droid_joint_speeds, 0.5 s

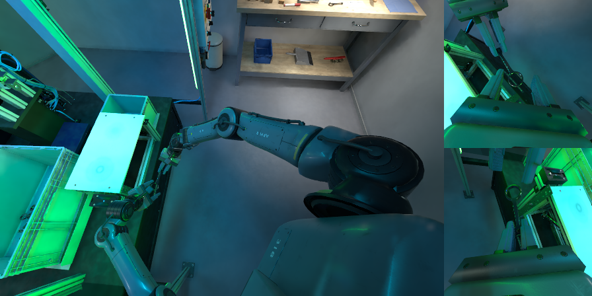R joints 61 15 -130 37 10 36 -149, 600 -83 49, 18 72 -67, 81 28 51, 16. L joints 24 -4 -3 56 -54 -54 116, 556 12 81, 17 -54 -83, -82 38 -42, 59. Torso joints 544. Base. Camera 194 -50 895, 24 -34 -91, -82 -57 0

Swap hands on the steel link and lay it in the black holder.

[0.00, 0.00, 0.00, 0.00, 0.00, 0.00, 0.00, 1.00, 0.10, 0.00, -0.09, -0.26, 0.21, 0.13, -0.17, 0.37, 0.000, 0.000, 0.000, 0.000]
